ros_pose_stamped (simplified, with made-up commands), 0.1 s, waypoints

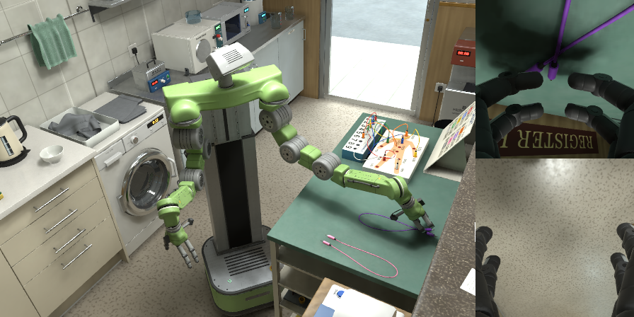R 396 -342 818, -2 3 -100, 87 48 0, 126, tips 18 -74 147, 18 74 147, -18 74 147, -18 -74 147. L 619 629 840, 14 56 -81, -97 22 -1, 23, tips 18 20 131, 18 -19 131, -18 -19 131, -18 19 131. Base. Camera 1642 -339 2111, -80 18 -57, 28 96 -9
right_pose: {position: {x: 0.3963, y: -0.3417, z: 0.8179}, orientation: {x: -0.508, y: -0.861, z: -0.009, w: 0.016}}
right_gripper: {position: 0.1261}
right_thumb: {thumb_x: 0.0184, thumb_y: -0.0739, thumb_z: 0.1467}
right_index: {index_x: 0.0184, index_y: 0.0737, index_z: 0.1467}
right_middle: {middle_x: -0.0184, middle_y: 0.0737, middle_z: 0.1467}
right_ring: {ring_x: -0.0184, ring_y: -0.0737, ring_z: 0.1467}
left_pose: {position: {x: 0.6185, y: 0.6288, z: 0.8403}, orientation: {x: -0.595, y: 0.744, z: 0.185, w: 0.242}}
left_gripper: {position: 0.0225}
left_thumb: {thumb_x: 0.0182, thumb_y: 0.0195, thumb_z: 0.1311}
left_index: {index_x: 0.0184, index_y: -0.0190, index_z: 0.1306}
left_middle: {middle_x: -0.0184, middle_y: -0.0190, middle_z: 0.1305}
left_ring: {ring_x: -0.0184, ring_y: 0.0190, ring_z: 0.1308}
base: {forward: 0.0000, left: 0.0000, turn_left: 0.000}

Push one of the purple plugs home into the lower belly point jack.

right_pose: {position: {x: 0.3966, y: -0.3424, z: 0.8173}, orientation: {x: -0.502, y: -0.865, z: -0.008, w: 0.017}}
right_thumb: {thumb_x: 0.0184, thumb_y: -0.0738, thumb_z: 0.1467}
right_index: {index_x: 0.0184, index_y: 0.0736, index_z: 0.1467}
right_middle: {middle_x: -0.0184, middle_y: 0.0736, middle_z: 0.1467}
right_ring: {ring_x: -0.0184, ring_y: -0.0736, ring_z: 0.1467}
left_pose: {position: {x: 0.6177, y: 0.6290, z: 0.8242}, orientation: {x: -0.558, y: 0.745, z: 0.216, w: 0.295}}
left_gripper: {position: 0.0217}
left_thumb: {thumb_x: 0.0182, thumb_y: 0.0194, thumb_z: 0.1311}
left_index: {index_x: 0.0184, index_y: -0.0187, index_z: 0.1308}
left_middle: {middle_x: -0.0184, middle_y: -0.0193, middle_z: 0.1306}
left_ring: {ring_x: -0.0184, ring_y: 0.0192, ring_z: 0.1309}
base: {forward: 0.0001, left: 0.0003, turn_left: 0.000}
